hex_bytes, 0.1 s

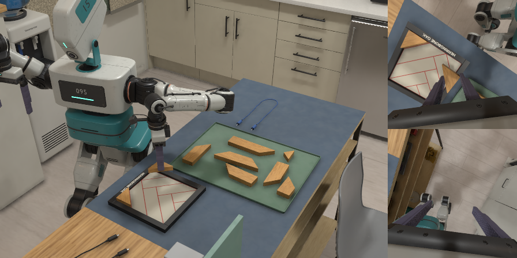R -696 866 1461, 0 100 0, -95 0 31, 128. L -140 1045 1339, 2 100 -1, -14 1 99, 47. Base. Camera 1120, -1 55 83, 100 1 0

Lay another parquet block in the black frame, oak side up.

8008008008008008000008568338328028067C5B55800800800
